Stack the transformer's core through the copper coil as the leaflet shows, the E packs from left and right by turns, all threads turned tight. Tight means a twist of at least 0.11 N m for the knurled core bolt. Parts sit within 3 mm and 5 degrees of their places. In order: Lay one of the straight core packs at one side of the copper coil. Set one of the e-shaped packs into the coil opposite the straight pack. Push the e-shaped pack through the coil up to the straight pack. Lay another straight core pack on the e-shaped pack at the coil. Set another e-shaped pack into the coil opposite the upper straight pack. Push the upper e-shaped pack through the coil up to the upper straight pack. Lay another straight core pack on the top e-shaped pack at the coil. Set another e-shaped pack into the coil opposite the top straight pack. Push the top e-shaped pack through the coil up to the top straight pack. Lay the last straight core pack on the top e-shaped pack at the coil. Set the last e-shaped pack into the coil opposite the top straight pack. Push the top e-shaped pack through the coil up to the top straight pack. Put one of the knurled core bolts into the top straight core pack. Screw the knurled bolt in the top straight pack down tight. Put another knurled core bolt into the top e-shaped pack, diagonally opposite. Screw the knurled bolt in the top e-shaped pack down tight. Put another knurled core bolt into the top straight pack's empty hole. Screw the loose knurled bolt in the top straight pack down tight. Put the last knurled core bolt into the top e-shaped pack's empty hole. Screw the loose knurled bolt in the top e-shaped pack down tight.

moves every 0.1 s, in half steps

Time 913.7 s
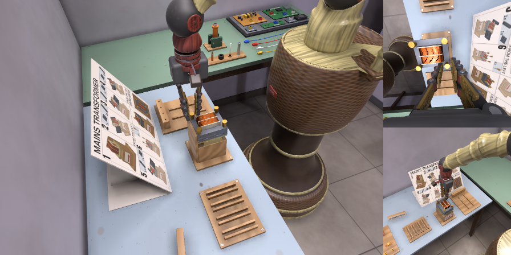C547 R495623384500600501407500464020e565487426

R502498502500378500500
R502498502500376500500
R502496502500376500500
R502496502500376500500
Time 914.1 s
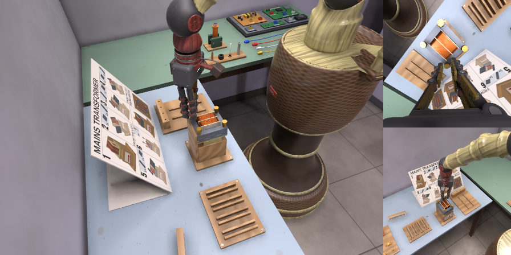C547 R495623384500600500467500406020e565487426

R501496504500378500500
R502498502500378498500
R502496502500376500500
R502496502500376500500
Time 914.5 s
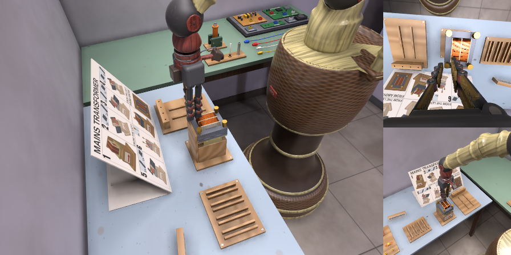C547 R495624384500600500551500414020e565487426

R502496502500376500500
R502496502500378500500
R502496502500376500500
R502496502500376500500
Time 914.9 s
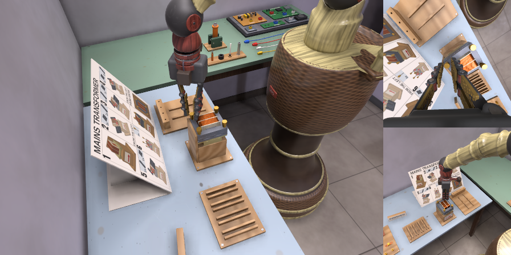C547 R495623384500600500599500484020e565487427

R502496502500376500500
R502496502500378500500
R502496502500378500500
R502498502500376500500
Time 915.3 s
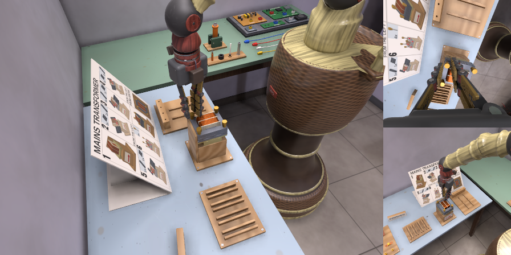C547 R495623384501600500576499565020e564487426

R502498502500376500500
R502498502500376500500
R502498502500378500500
R504498503500384500487
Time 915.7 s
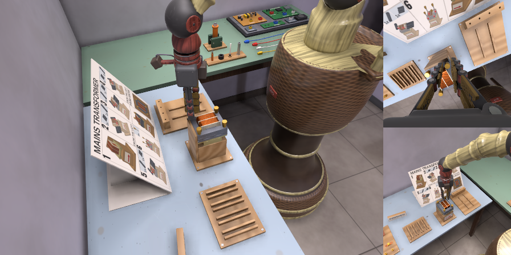C547 R495624384501600501500499600020e564487426

R504498503500414500500
R502496502500450500500
R502496502500478500500
hold
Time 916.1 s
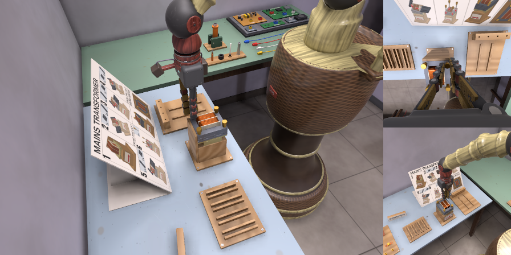C547 R495624384500600501467499594013e564487426

R502496502
Re500512502
hold
hold
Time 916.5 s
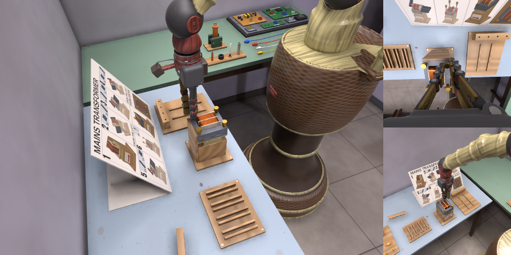C547 R495624384500600501467499595013e565487426

hold
R502496502498550500500
R502496502498598502500
R502496502500622502500
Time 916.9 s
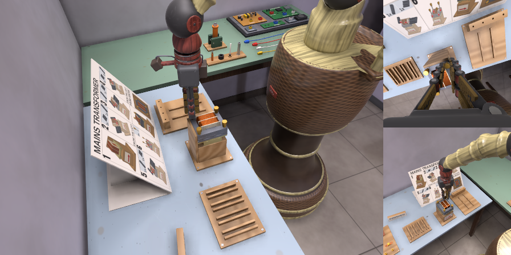C547 R495624384500600500510500599012e565487426

R502496502500624500500
R502496502500626500500
R502496502500626500500
R502496502500624500500
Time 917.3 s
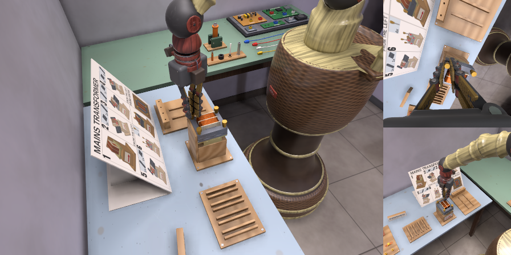C547 R495624384500600501583499555012e565487426

R502496502500624500500
R504496503500626500500
R504496503500626502500
R504496503500624502500
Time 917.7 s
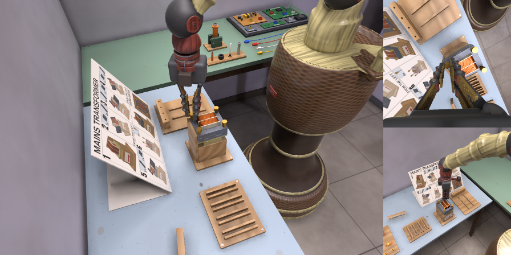C547 R495624384500600501596500471012e565487426

R504496503500624502500
R504496503498626500500
R504496503498626500500
R504496503498624500500
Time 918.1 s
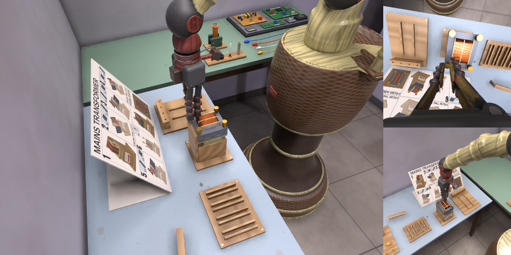C547 R495624385500600501538501408012e565487426

R504496501500624500500
R504496501500626500500
R504494501500626502500
R502494500500624502500
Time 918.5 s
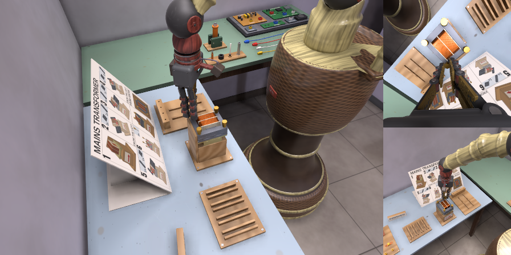C547 R495624385500600501453501412012e565487426

R502494500498624502500
R502494500498624502500
R502494500498626502500
R502494500498626500500
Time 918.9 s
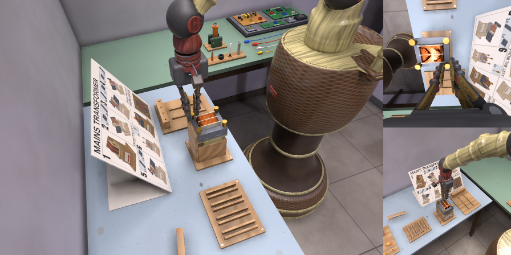C547 R495624385500600501402500480012e565487426

R502494500498626500500
R502494500500624502500
R502494502500618502510
R502494502500590502508
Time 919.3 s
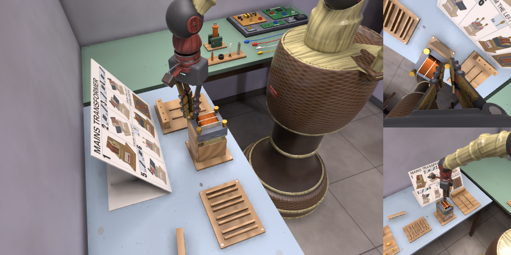C547 R495624385500600501420500560012e565487426

R502494502500552500500
R502494502500514500500
R502498502500480500500
R502496502500436500500
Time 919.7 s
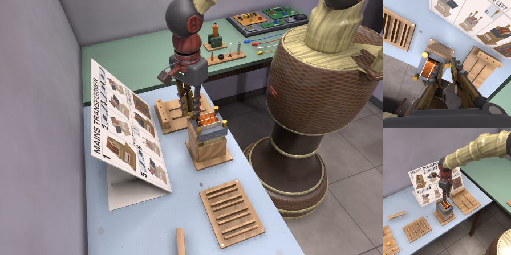C547 R495624384500600501422499562021e564487426

R502494502500400500500
R502494502498382500500
R502496502498376500500
R501498504500376500500
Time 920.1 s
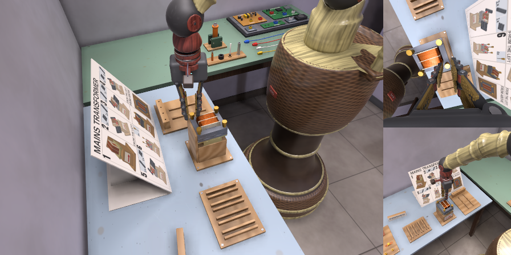C547 R495623384500600501401500485021e565487426

R502496502500376500500
R502496502500378500500
R502496502500378500500
R502498502500376500500
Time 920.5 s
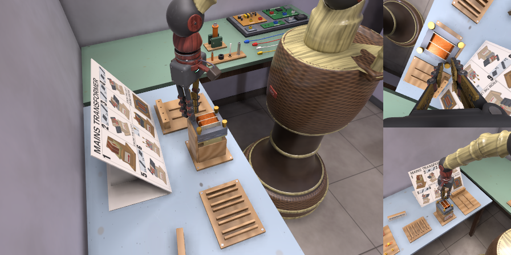C547 R495623384500600500448500415021e565486426

R502496502500376500500
R502496502500376500500
R502496502500378500500
R502498502502378500500
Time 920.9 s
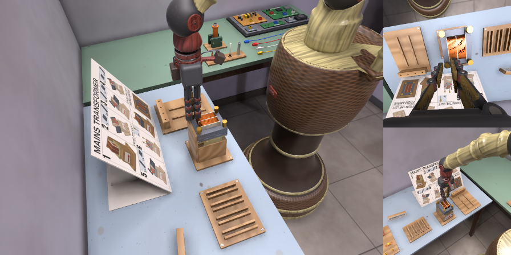C547 R495623384500600500531500405021e565486427

R502496502502376500500
R502496502500376500500
R502496502500376498500
R502496502500376498500
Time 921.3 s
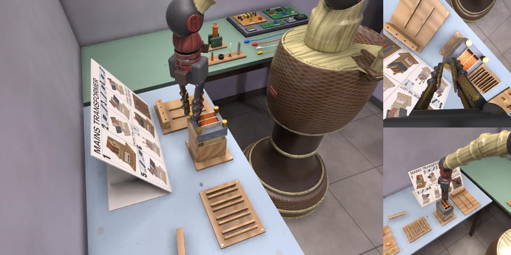C547 R495623385500600501593500463021e565486426

R500496502500376500500
R502496502500378500500
R504496503500378500500
R504496503500376500500
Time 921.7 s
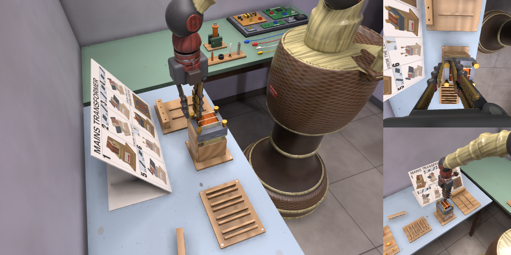C547 R495623384500600501588499547021e564486426

R502498502500376500500
R502498502500376500500
R502500502500378500500
R502498502500378500500
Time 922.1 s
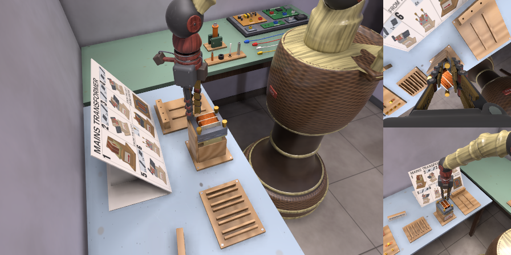C547 R495624384500600501521499598021e564487426

R502498502500382500487
R502496502500414500500
R502498502500450500500
R502496502500478500500
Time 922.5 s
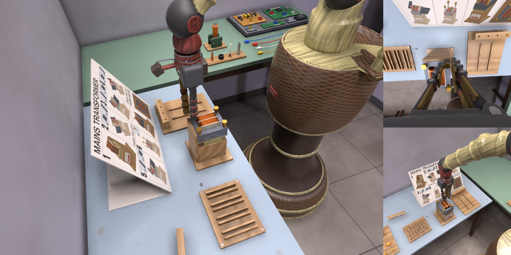C547 R495624384500600501468499595020e564487426

hold
hold
hold
hold
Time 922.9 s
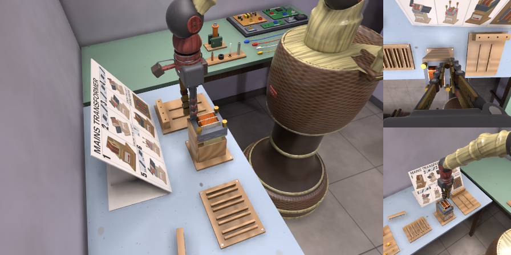C547 R495624384500600501466499594012e564487426

hold
R502496502500550500500
R502496502498598500500
R502496502498624500500
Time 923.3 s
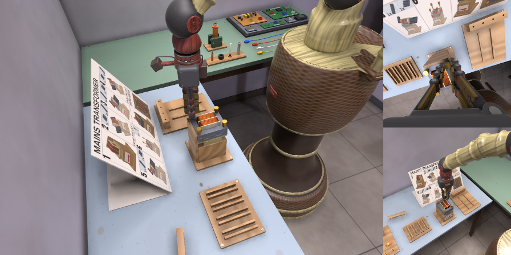C547 R495624384500600500509499600012e564487426

R502496502500624500500
R502496502500624500500
R504496503500626500500
R504496503500626500500
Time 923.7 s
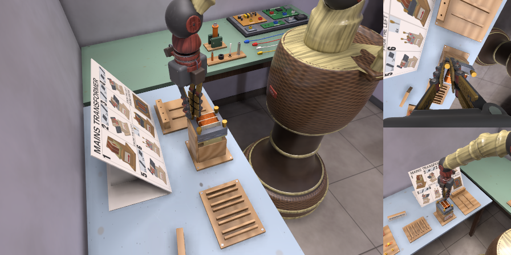C547 R495624384500600500583499556012e564487426

R504496503500626500500
R504496503500624500500
R504496503500624500500
R504496503500626502500
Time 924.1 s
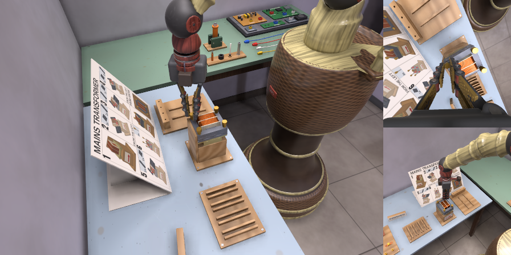C547 R495624385500600500596500472012e564486426

R504496503500626502500
R504496501500624500500
R504496501498624500500
R504496501498626500500
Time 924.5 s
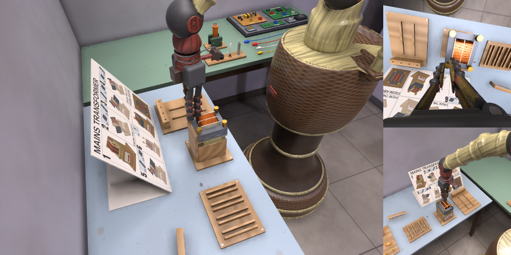C547 R495624385500600501539501408012e564486426

R502496500498626500500
R502496500500626502500
R502496500500626502500
R502496500500626502500
